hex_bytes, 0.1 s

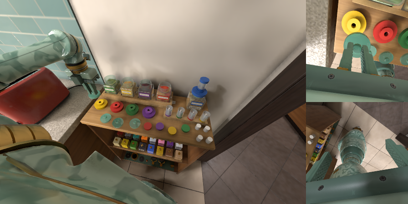R 404 140 -37, 1 100 0, 55 -1 -83, 110. L -294 336 370, -1 100 0, 98 1 -20, 17. Base. Head 27 48. Camera 463, 0 74 67, 100 0 0

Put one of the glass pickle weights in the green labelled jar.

8008008008008008000008E782F78B800800800E2D800800800800800
